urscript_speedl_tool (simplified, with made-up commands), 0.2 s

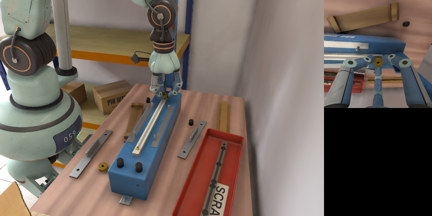R 10 347 629, 2 100 8, 66 -7 75, 21, tips 0 -18 146, 16 9 146, -16 10 146. Base. Camera 453, 0 54 84, 100 -1 0

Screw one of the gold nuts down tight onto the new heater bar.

speedl(in_tool([-0.005, -0.003, -0.011, -0.40, 0.19, -0.12]), a=5)
rq_move(206)
set_thumb([0.000, -0.029, 0.002])
set_index([0.023, 0.013, 0.003])
set_middle([-0.024, 0.012, 0.003])
set_base([0.000, 0.000, 0.00])
